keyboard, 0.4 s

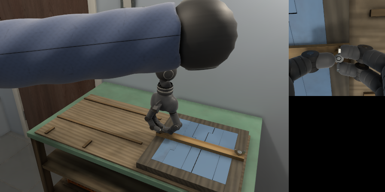R 83 593 811, 1 100 0, -84 1 54, 4, tips 0 -14 158, 15 12 160, -15 13 160. Base. Camera 648, 1 47 88, 100 -1 0

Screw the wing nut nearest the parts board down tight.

> a1 s1 e40 x4
